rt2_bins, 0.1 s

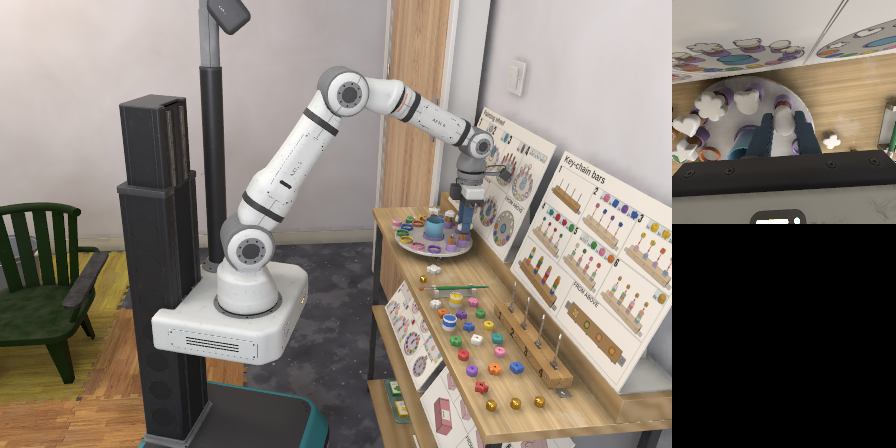R 583 281 91, 0 0 -100, 26 -96 0, 24. Base. Camera 473 -1038 655, -16 90 -41, 98 18 2

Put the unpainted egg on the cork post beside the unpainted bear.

0 128 128 126 128 128 128 212 128 128 128
